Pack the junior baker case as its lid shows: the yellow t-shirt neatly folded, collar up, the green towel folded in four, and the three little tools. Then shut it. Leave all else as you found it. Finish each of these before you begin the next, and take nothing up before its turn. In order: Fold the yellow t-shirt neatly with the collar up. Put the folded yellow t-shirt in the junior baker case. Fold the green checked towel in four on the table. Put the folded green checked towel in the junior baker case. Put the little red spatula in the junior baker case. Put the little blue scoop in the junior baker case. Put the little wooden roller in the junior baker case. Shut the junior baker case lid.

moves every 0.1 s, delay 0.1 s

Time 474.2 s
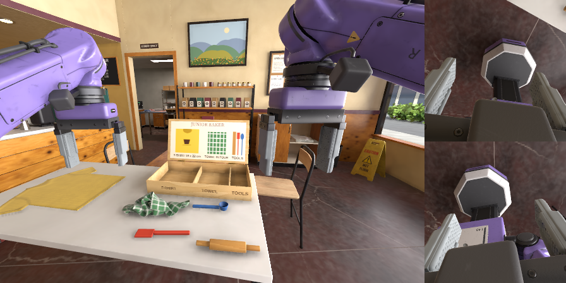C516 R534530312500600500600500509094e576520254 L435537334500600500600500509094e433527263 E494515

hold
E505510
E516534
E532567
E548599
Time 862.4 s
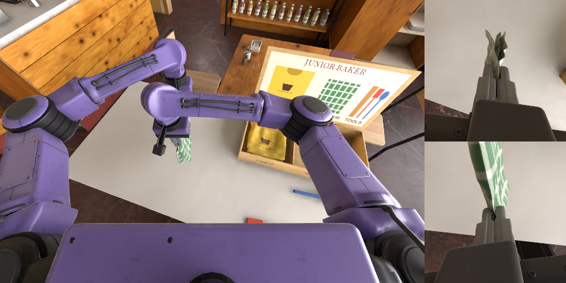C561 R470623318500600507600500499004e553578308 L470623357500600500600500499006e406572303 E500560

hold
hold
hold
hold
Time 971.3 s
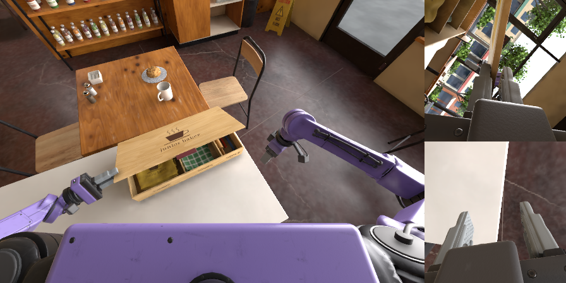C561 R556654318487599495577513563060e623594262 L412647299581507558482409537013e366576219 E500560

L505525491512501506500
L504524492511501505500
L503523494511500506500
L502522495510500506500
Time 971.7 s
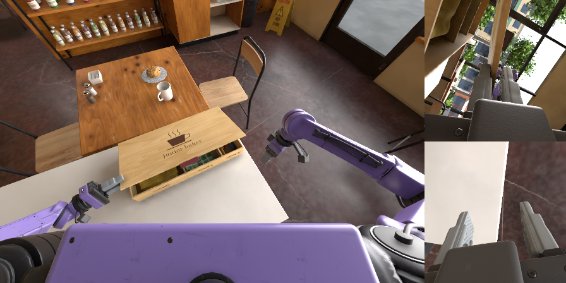C561 R556654318487599495577513563060e623594262 L414656296581504558488403523014e365580227 E500560

L501518496508500505500
L501515497506500503500
L501509498
L501504499502500501500
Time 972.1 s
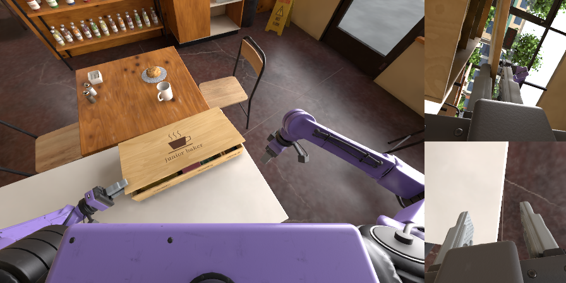C561 R556655318487599495577513563060e623594262 L414663295581503558494401513014e366586226 E500560

hold
hold
hold
L500501499
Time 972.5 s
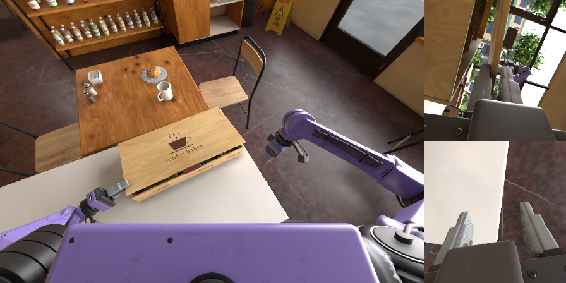C561 R556655318487599495577513563060e623594262 L414663294581503558494401512014e366586226 E500560

L500502499501500501500
L500504499502500501500
L499505499503500501500
L499507499504500501500
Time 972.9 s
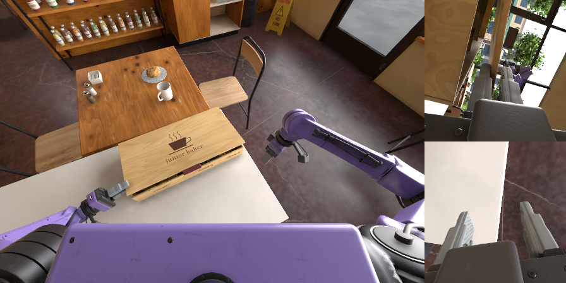C561 R556655318487599495577513563060e623594262 L414665294581502558495401511014e367588225 E500560

L499508498504500502500
L499508498504500502500
L499507498503500502500
L499506499503500502500
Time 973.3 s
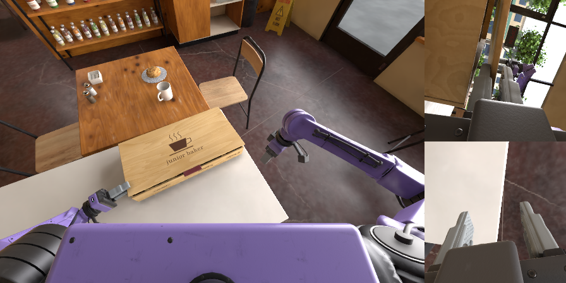C561 R556655318487599495577513563060e623594262 L414668294581501558497400506014e369593223 E500560

L500504499
hold
hold
hold
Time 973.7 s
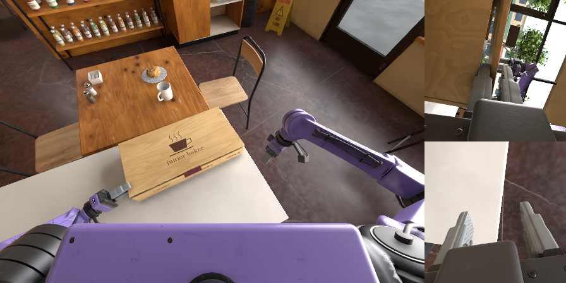C561 R556655318487599495577513563060e623594262 L414669293581501558498400505014e369594222 E500560

hold
L499499499
L497499498
L495499497
L494500497
L493500496
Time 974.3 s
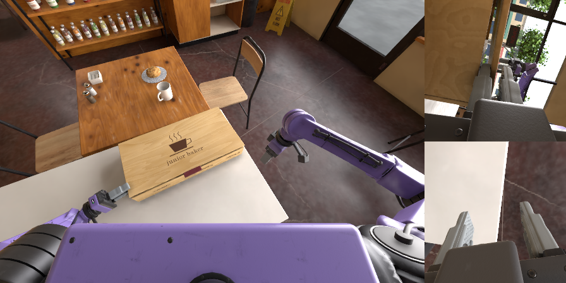C561 R556655318487599495577513563060e623594262 L413669293581502558499400505014e369594222 E500560

L492500496
L491500496501500500500
L491500496
L492499496
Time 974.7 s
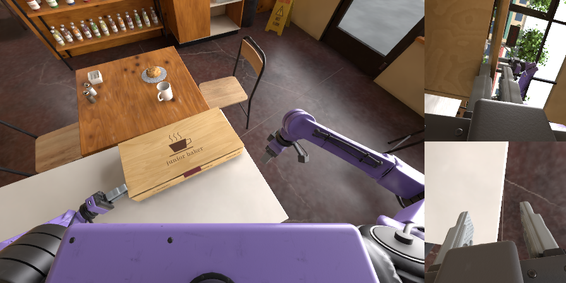C561 R556655318487599495577513563060e623594262 L410669291581501558499400504014e369594222 E500560

L493499496
L493500495
L493500495
L494500496
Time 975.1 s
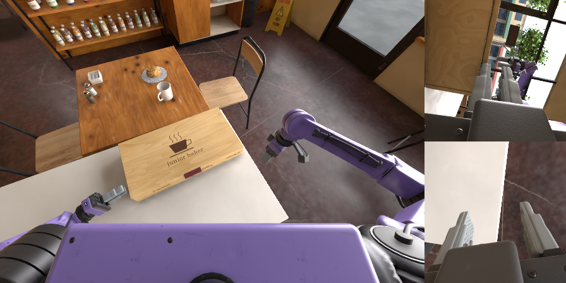C561 R556655318487599495577513563060e623594262 L407669290581501558499400504013e369593222 E500560

L494499496
L495499497
L496499497
hold
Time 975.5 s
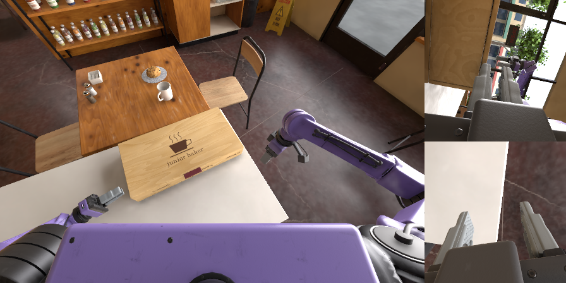C561 R556655318487599495577513563060e623594262 L406669289581501558499400504013e369592222 E500560

hold
L500500499
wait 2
R500500500500500500534 L496496497499499502540
L492492494498499504540e490475512
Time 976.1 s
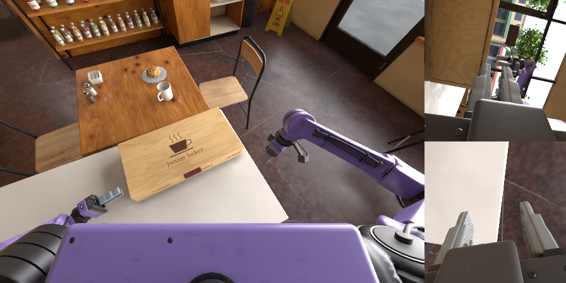C561 R556655318487599495577513563075e623594262 L405668288581502558499400504018e369591222 E500560

L490489492497500505540e487466522
L491490492497500505540e489467524
L493491493498500505536e492472519
L494491493498500504500
